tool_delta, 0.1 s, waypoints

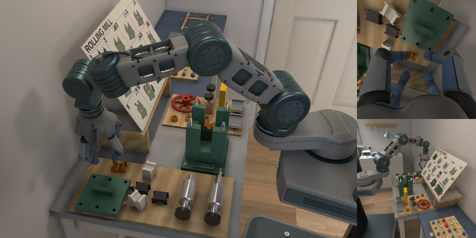R -203 717 736, 4 99 15, -82 -5 56, 55, tips 0 -37 158, 37 0 157, 0 37 157, -37 0 157. Base. Camera 849, 0 63 77, 100 0 0

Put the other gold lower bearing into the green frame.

R494503498497492519499t500500500i501500500m500500500r500500500 B500500499
